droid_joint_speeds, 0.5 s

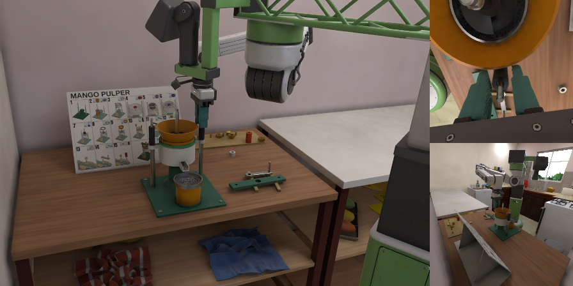R joints 79 103 -97 130 -84 77 -9, 622 -83 229, 0 1 -100, 85 -52 -1, 29. Torso joints 407. Base. Camera -175 910 703, 55 -74 -40, -79 -61 4

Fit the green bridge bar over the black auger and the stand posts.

[0.43, -0.01, 0.03, 0.12, -0.01, 0.02, -0.31, 0.60, 0.000, 0.000, 0.000, 0.000]
